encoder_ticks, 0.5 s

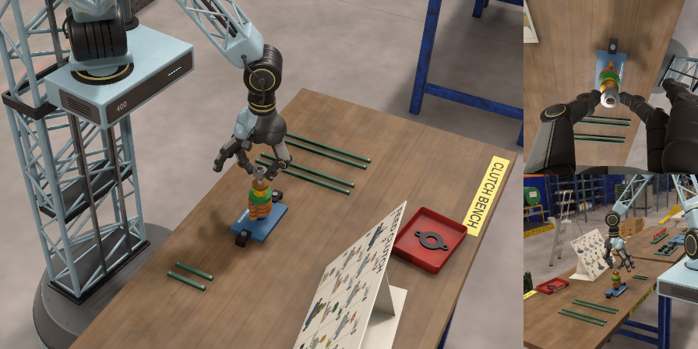R joints 39 29 46 127 -34 38 -160, 558 0 168, -2 0 -100, -98 -20 2, 27, tips 0 -27 175, 30 95 176, 0 23 177, -30 94 177. Torso joints 607. Base. Camera 1298 -1073 1256, -43 63 -65, 82 58 1
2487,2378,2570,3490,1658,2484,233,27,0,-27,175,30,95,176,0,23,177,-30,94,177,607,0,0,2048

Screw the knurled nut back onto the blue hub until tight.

2481,2379,2564,3492,1653,2479,239,12,0,-14,171,30,95,176,0,2,170,-30,94,177,607,0,0,2048
